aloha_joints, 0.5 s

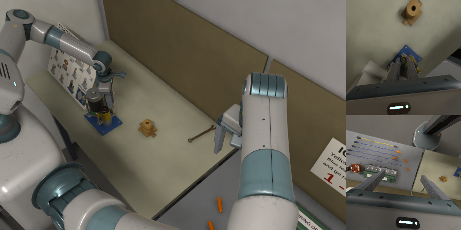R joints -6 122 26 114 -54 91 -146, 424 -429 537, 0 0 -100, 0 100 0, 128. L joints 90 54 -115 114 79 -67 -163, 523 310 128, 0 0 -100, -71 -71 0, 22. Torso joints 879. Base. Camera 12 -585 1202, 47 45 -76, 69 -72 1
[1.577, 0.943, -2.005, 1.994, 1.382, -1.176, -2.837, 0.17, -0.112, 2.133, 0.450, 1.994, -0.938, 1.593, -2.549, 1.00, 0.879, 0.000, 0.000, 0.000]

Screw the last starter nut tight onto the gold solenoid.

[1.551, 0.952, -1.953, 1.997, 1.383, -1.215, -1.947, 0.13, -0.113, 2.131, 0.449, 1.997, -0.940, 1.591, -2.547, 1.00, 0.880, 0.000, 0.000, 0.000]
